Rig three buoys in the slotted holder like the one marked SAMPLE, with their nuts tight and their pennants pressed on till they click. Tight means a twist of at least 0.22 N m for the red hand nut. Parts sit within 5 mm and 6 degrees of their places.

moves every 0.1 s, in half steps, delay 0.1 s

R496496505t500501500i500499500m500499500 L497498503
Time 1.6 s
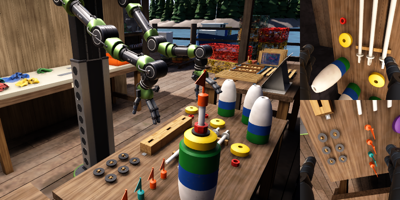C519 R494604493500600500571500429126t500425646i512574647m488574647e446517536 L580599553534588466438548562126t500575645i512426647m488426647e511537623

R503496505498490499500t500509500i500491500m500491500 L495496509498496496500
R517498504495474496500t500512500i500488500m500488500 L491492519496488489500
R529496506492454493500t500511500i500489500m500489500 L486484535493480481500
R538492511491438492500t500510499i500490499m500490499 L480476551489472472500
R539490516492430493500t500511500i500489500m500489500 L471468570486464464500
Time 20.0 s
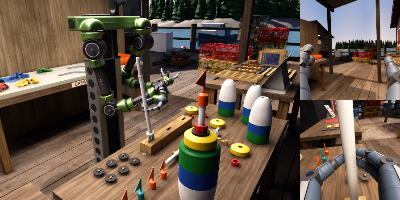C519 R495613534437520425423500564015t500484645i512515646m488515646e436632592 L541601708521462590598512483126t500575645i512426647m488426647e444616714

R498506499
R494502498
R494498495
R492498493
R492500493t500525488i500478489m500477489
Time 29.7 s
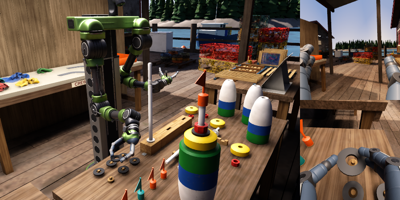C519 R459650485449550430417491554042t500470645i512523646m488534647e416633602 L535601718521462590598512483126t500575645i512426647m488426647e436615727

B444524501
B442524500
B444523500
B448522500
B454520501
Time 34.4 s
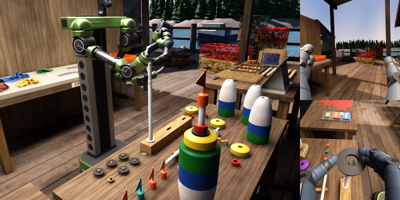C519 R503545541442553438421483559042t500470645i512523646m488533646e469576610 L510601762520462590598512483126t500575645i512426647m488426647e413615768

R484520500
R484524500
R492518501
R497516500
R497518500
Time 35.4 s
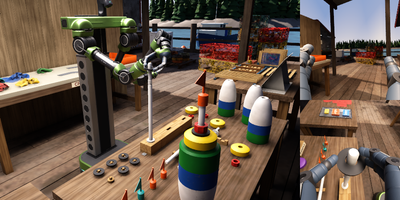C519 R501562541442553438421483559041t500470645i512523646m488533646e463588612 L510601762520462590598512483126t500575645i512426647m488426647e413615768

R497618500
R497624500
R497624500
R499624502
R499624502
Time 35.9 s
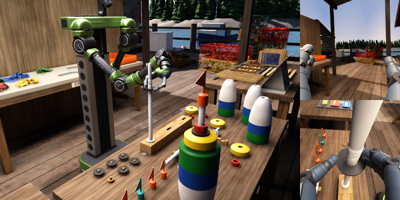C519 R501590541442553438421483559041t500470645i512523646m488533646e453602617 L510601762520462590598512483126t500575645i512426647m488426647e413615768

R499624502
R497624500
R497624500
R497624500
R497624503
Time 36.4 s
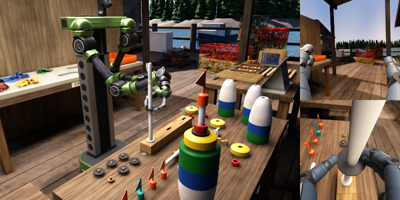C519 R501618541442553438421483559041t500470645i512523646m488533646e445611621 L510601762520462590598512483126t500575645i512426647m488426647e413615768

R499624502
R499624502
R499622502
R497614500
R499604502
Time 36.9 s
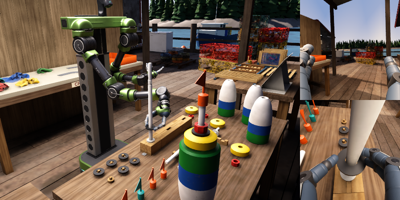C519 R501647541442553439421483559041t500470645i512523646m488533646e442614622 L510601762520462590598512483126t500575645i512426647m488426647e414615768

R499582502
R499562502t500506499m500490498
R497534500501498498500t500502500m500497500
Rt500499500i500501500m500501500
Rt500498500i500502500m500502500
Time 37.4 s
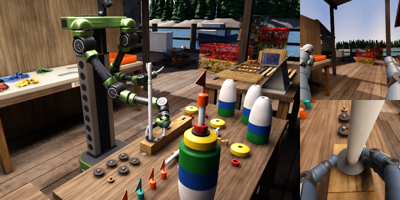C519 R501660541442554438421483559042t500469646i512523646m488534647e442614622 L510601762520462590598512483126t500575645i512426647m488426647e414615768

Rt500496500i500504500m500503500
Rt500495500i500505500m500504500
Rt500490500i500513501m500508500
Rt500490500i500512501m500505500
Rt500490500m500501500
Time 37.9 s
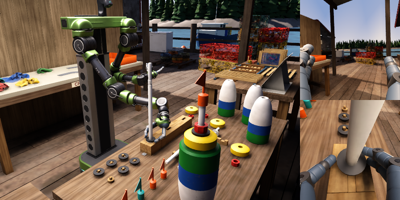C519 R501660541443554438421483559059t500461645i512534646m488541647e442614622 L510602762520462590598512483126t500575645i512426647m488426647e414616768

R502496504t500497500i500505500
R514484517t500501500
R527470534t500497500i500507500m500504500
R534462540t500488500i500515500m500513500
R533464539t500480500i500522500m500521500
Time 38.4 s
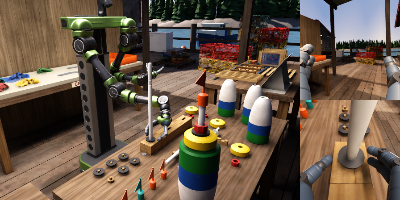C519 R505656546443554438421483558072t500454646i512544647m488544647e444613624 L510601762520462590598512483126t500575645i512426647m488426647e414615768

R522476527t500475500i500526500m500526500
Rt500479500i500520500m500521500
Rt500485499i500515499m500515499
hold
Rt500497500
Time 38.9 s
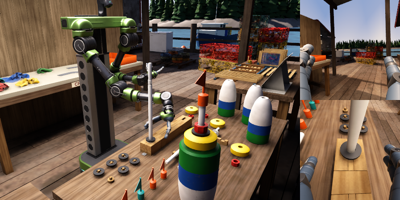C519 R508653549443554438421483559126t500425645i512574646m488574646e446612625 L510601762520462590598512483126t500575645i512426647m488426647e414615768

Ri500501500
Rt500495498i500505498m500505498
Rt500486492i500514493m500514493
Rt500478486i500523487m500523487
Rt500477483i500524484m500524484
hold
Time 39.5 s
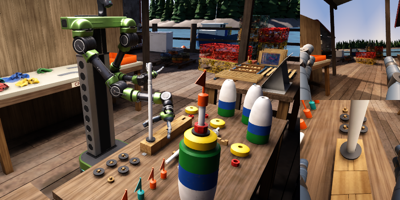C519 R508653549443554438421483559126t500405634i512594636m488594636e446612625 L510602762520462590598512483126t500575645i512426647m488426647e414615768

hold
hold
hold
B501500500
B505501500
B512504500
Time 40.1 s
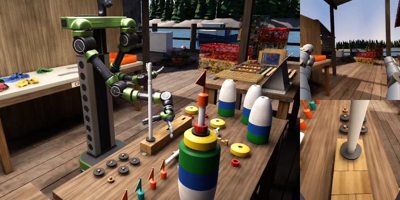C519 R509653549443554438421483559126t500400629i512602629m488602629e447612624 L511601762520462590598512483126t500575645i512426647m488426647e414615767

B520507500
B529510500
B537512500
B543515500
B549517500
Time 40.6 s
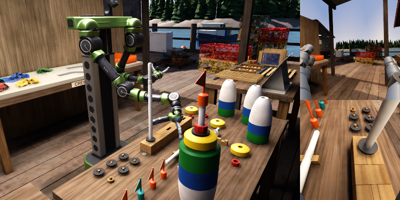C519 R525653543443554438421483559126t500400629i512602628m488602629e463612619 L527601756520462590598512483126t500575645i512426647m488426647e431616762

B554518499
B558519499
B561521500
B563522500
B563522500
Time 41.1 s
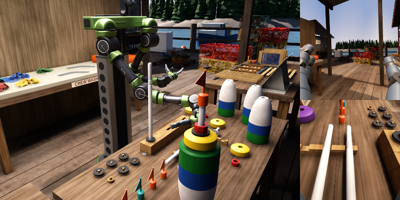C519 R557653532443554438421483559126t500400629i512602628m488602629e495611608 L560601745521462590598512483126t500575645i512426647m488426647e463616751

B563521500
B562521500
B559520500
B555519500
B551517499
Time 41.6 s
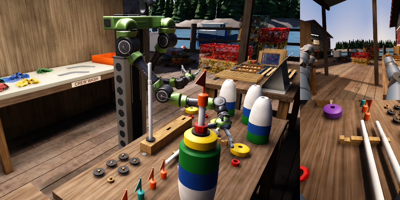C519 R590653520442554438421483559126t500400629i512602628m488602629e528612596 L593602734521462590598512483126t500575645i512426647m488426647e496615739

B545515499
B538513500
B531511500
B524508500
B516505500
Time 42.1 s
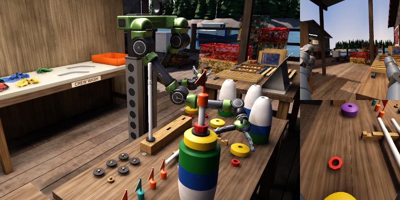C519 R610653513442554439421483559126t500400629i512602628m488602629e547612590 L613602727521462590598512483126t500575645i512426647m488426647e515615733

hold
hold
hold
hold
hold
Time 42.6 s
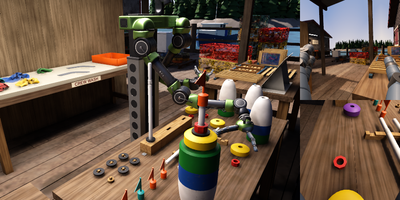C519 R611652513443554438421483559126t500400629i512602628m488602629e549612589 L613601727521462590598512483126t500575645i512426647m488426647e517615732

hold
hold
hold
hold
hold
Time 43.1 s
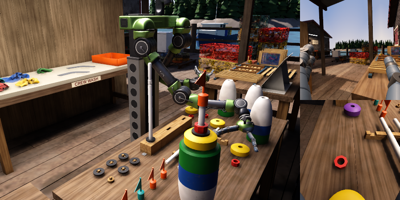C519 R611653513442554438421483559126t500400629i512602628m488602629e549612589 L614601726521462590598512483126t500575645i512426647m488426647e517615732

hold
R502486501487492509500t500502502i500497502m500497502
R506472502473484519500t500512508i500488507m500488507
R510458506458474530500i500487509m500487508
R516446509450470536500i500488507m500488507
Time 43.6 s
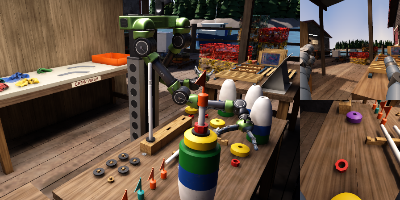C519 R612649513443539427418483554126t500408635i512593634m488593634e548613591 L614602726521462590598512483126t500575645i512426647m488426647e517615732

R519442511445468542500t500502501i500496502m500497501
R522440511444468544500t500501501i500496502m500497502
R523438510442470545500t500501501
R525438508441470547500t500505503i500495503m500496503
R528438508441470547500t500509504i500493504m500493503
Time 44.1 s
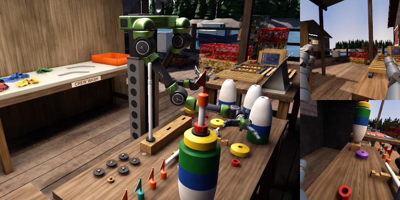C519 R618634514460485410413475543126t500413638i512587638m488587638e545617596 L614602726521462590598512483126t500575645i512426647m488426647e517616732

R528440508441472547500t500501500i500501499m500499500
R528442508441474547500t500497498i500502499
R529442509440474548500
R528446511440474548500t500497499m500502500
R529446512440476548500i500501500
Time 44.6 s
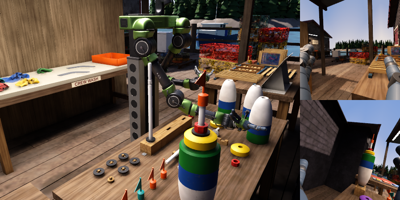C519 R626619517493436423417461539126t500413637i512586638m488586638e538620594 L614602726521462590598512483126t500575645i512426647m488426647e517616732

R528454514438480550500
R528462516438482550500
R526476522438484550500
R525486529437486549500
R525502535435488547500
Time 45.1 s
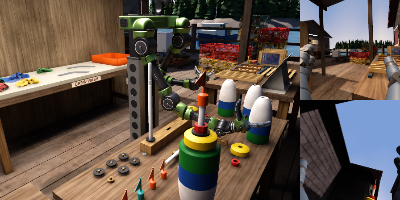C519 R633611522532413462428452550126t500412638i512587638m488587639e531623590 L614601726521462590598512483126t500575645i512426647m488426647e517616732

R524516539434490546500
R523528544432490545500
R522534545432490545500
R522538548432488542500
R522542548432488542500
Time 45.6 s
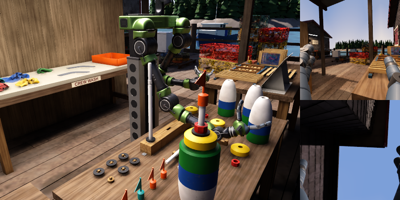C519 R640618532562423510439460568126t500412638i512587638m488587639e528623585 L614601726521462590598512483126t500575645i512426647m488426647e517616732

R523546547431486540500
R523548547431486540500
R523548547429486539500
R525548548430486538500
R525546545433486535500
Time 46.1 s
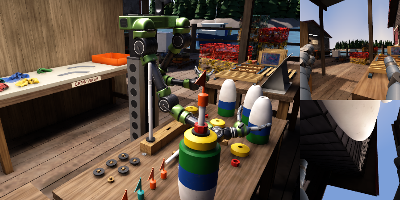C519 R646629544578462550441482578126t500412638i512587638m488587639e528622582 L614601726521462590598512483126t500575645i512426647m488426647e517616732

R522544542437486533500
R520538535448488526500
R513528527460492521500
R508516515475496513500
R502506507
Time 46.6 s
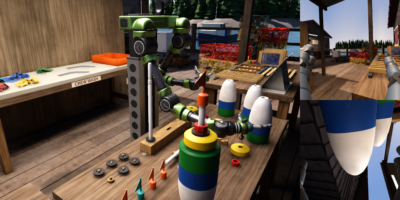C519 R650638551577498564436499577126t500412638i512587638m488587639e529621582 L614601726521462590598512483126t500575645i512426647m488426647e517616732

hold
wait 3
R500498503
R500498506
hold
hold
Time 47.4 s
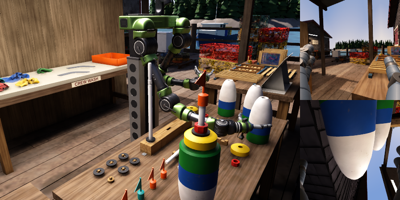C519 R650639552577500564436500577126t500412638i512587638m488587639e529621582 L614601726521462590598512483126t500575645i512426647m488426647e517616732

hold
R513508516
R529518530t500504503i500495503m500495503
R547530546i500495504m500494504
R556536551t500505503i500495503
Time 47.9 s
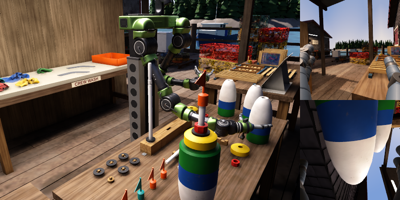C519 R655642556577500564436500577126t500415639i512584640m488584641e532620583 L614601726521462590598512483126t500575645i512426647m488426647e517616732

R556538551t500505503i500495503m500495503
R550534546t500505503i500494503m500495503
R540528537i500495503m500495503
R529520528t500504503i500496503m500495503
R517510514t500504502i500496502m500495502
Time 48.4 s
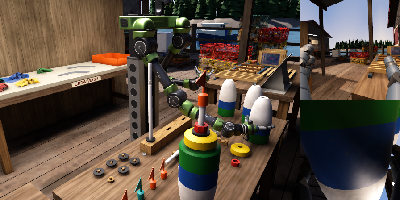C519 R666649566577500564436500577126t500421643i512578645m488577645e543614583 L614602726521462590598512483126t500575645i512426647m488426647e517615732

Rt500505502i500495502m500494501
R500500503t500503501i500498500m500499500
Rt500512505i500492503m500493503
Rt500524507i500484505m500485505
R499496502t500532507i500477506m500476506
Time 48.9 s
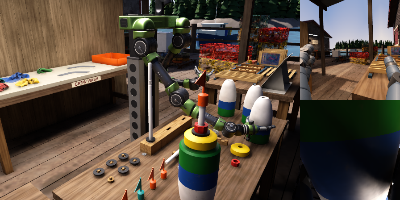C519 R667650567577500564436500577126t500426646i512573646m488573646e544613582 L614601726521462590598512483126t500575645i512426647m488426647e517615732

R499476502i500478506m500476506
R499454502
R497438500
R497440500
R497460500
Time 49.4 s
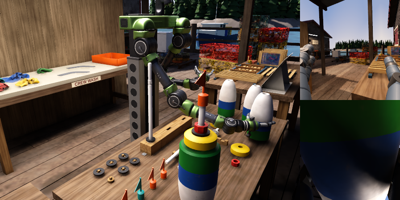C519 R667642567577500564436500577125t500428646i512571647m488570647e540617585 L614601726521462590598512483126t500575645i512426647m488426647e517615732

hold
hold
hold
hold
B499499500
B492494500
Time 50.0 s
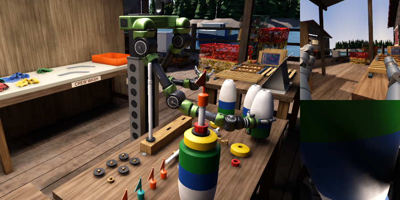C519 R667639567577500564436500577125t500428646i512571647m488570647e539617585 L614602726521462590598512483126t500575645i512426647m488426647e517615732

B481485500
B470477500
B467474501
B472478501
B485488500
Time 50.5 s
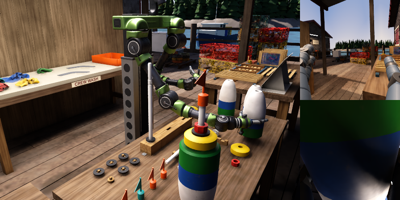C519 R650639567577500564436500577125t500428646i512571647m488570647e521617585 L597601727520462590598512483126t500575645i512426647m488426647e499615732

hold
hold
hold
hold
hold
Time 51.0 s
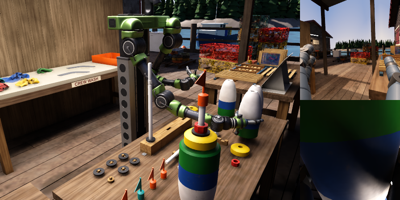C519 R650640567577500564436500577125t500428646i512571647m488570647e521617585 L597602726521462590598513483126t500575645i512426647m488426647e499616732

hold
hold
hold
hold
hold
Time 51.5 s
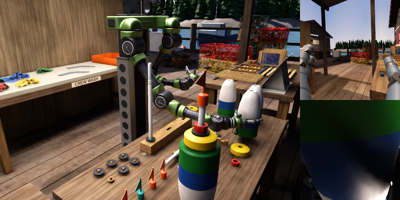C519 R648639567577500564436500577125t500428646i512571647m488570647e521617585 L595602726521462590598512483126t500575645i512426647m488426647e498616732

hold
R474472496507500485500
R451444489516498472500
R424416484524498457500
R409398482529498448500
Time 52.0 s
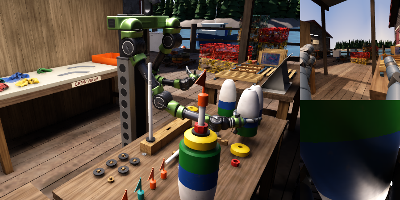C519 R643633566576488564436502577125t500428646i512571647m488570647e516620586 L595602726521462590598512483126t500575645i512426647m488426647e498615732

R399388482533498441500
R395384481534500437500
R394384479533500434500
R395384481533500434500
R395382481532500432500
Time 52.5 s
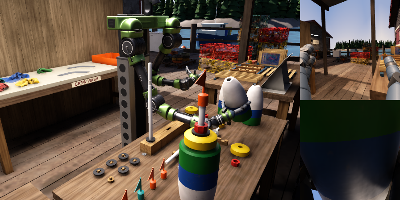C519 R620607561559441555439512578125t500428646i512571647m488570647e505626591 L595601726520462590598512483126t500575645i512426647m488426647e498616732

R394382482533500434500
R394382482532500432500
R395382484532500432500
R397382482533500431500
R395382481533500431500t500527506i500479506m500477506
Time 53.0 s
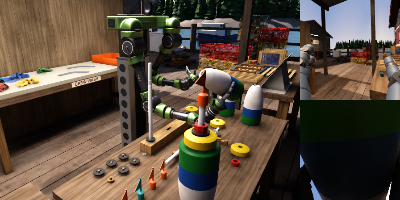C519 R596580556520409536448522583125t500428646i512571647m488570647e501628595 L595601726521462590598512483126t500575645i512426647m488426647e498616732

R395380481532500430500
R395380481532500430500
R397378482532498430500
R395378484532498430500
R394378482532498430500
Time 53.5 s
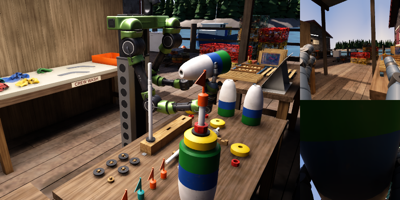C519 R571554551469406512461525589125t500428646i512571647m488570647e506627596 L595601726521462590598512483126t500575645i512426647m488426647e498616732

R392378481533496431500
R391378480533496431500
R388378483533496431500
R385382483532496432500
R380386483532496432500
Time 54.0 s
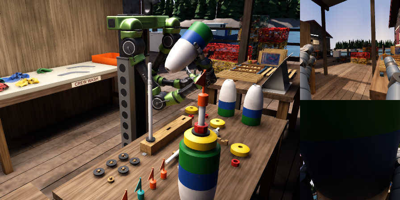C519 R545528545424435490472519594125t500428646i512571647m488570647e521619592 L595601726521462590598512483126t500575645i512426647m488426647e498616732

R374392484532494435500
R367402486532494438500
R363420490531496445500
R365440494531496452500
R381462497526496464500
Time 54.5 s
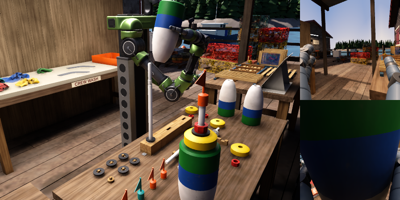C519 R516508541404482477476507597125t500428646i512570647m488570647e541599581 L595602726521462590598512483126t500575645i512426647m488426647e498616732

R406478498519498472500
R443488501512498484500
R475494502
hold
hold
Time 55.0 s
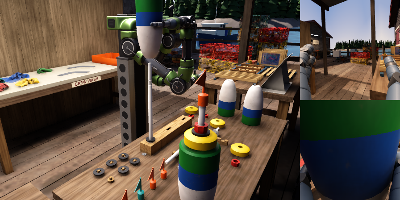C519 R500505540403500474474500597125t500428646i512570647m488570647e545590575 L595601726521462590598512483126t500575645i512426647m488426647e498616732

hold
R499504502
R497508500
R499512502
R499512502499500502500
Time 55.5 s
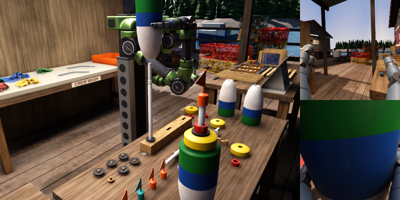C519 R500506540403500474474500597125t500428646i512570647m488570647e544592575 L595601726521462590598512483126t500575645i512426647m488426647e498616732

R499512502
R499512502
R499512502
R499512502
R499512502
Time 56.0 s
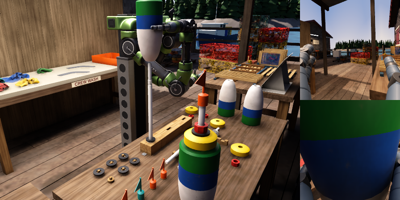C519 R501509540403499474474500597125t500428646i512570647m488570647e542595576 L595601726521462590598512483126t500575645i512426647m488426647e498616732

R496512502
R496512502
R496512502
R499512502
R499512502
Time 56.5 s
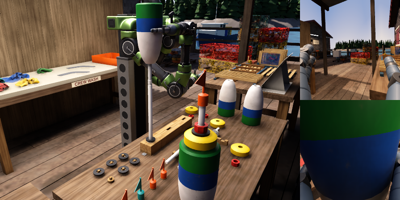C519 R501512540403499474474500597125t500428646i512570647m488570647e540598577 L595601726521462590598512483126t500575645i512426647m488426647e498616732

R499512502
R497510503
R496506502
hold
Rt500527506i500481505
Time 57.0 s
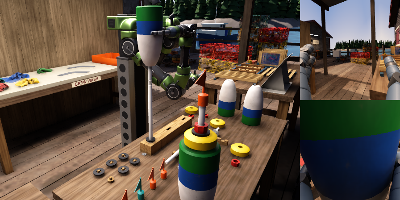C519 R501515541403499474474500597125t500428646i512570647m488570647e538600578 L595601726521462590598512483126t500575645i512426647m488426647e498616732

hold
hold
R499526502
R499556502
R499586502
R497602500
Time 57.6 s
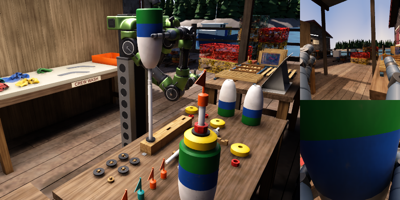C519 R501521541403499474474500597125t500428646i512570647m488570647e532607581 L595602726521462590598512483126t500575645i512426647m488426647e498616732

R496612502500502500500
R497616503
R497616503
R499616502
R499616502
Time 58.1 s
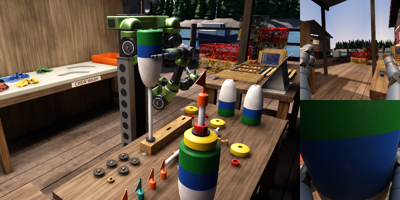C519 R501547541403498475475500597125t500428646i512570647m488570647e511624592 L595601726521462590598512483126t500575645i512426647m488426647e498616732

R499616502
R496616502
R497616500
R497616500
R499618502
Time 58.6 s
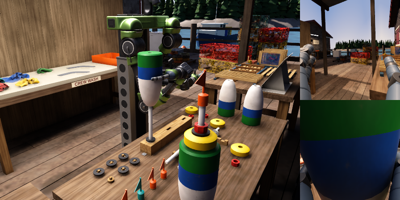C519 R501574540403498475475500597125t500428646i512570647m488570647e491632602 L595601726521462590598512483126t500575645i512426647m488426647e498616732

R499616502
R499616502
R499616502
R499614502
R499606502
